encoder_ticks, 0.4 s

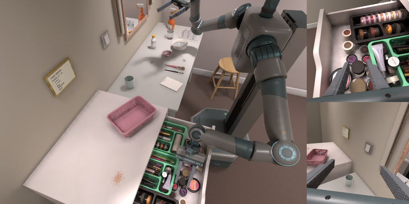R joints 43 38 -2 135 -112 81 14, 590 -195 465, 72 64 -28, 67 -75 0, 128. L joints -23 62 12 114 -159 91 92, 394 721 50, 14 63 -77, 97 -23 0, 47. Torso joints 712. Camera 493 1017 949, 9 -66 -75, -99 -14 0
2535,2484,2021,3588,774,2965,2212,128,1786,2748,2186,3343,238,3078,3099,47,712

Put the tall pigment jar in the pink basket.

2535,2484,2021,3588,774,2965,2212,128,1786,2750,2189,3345,241,3082,3098,29,712
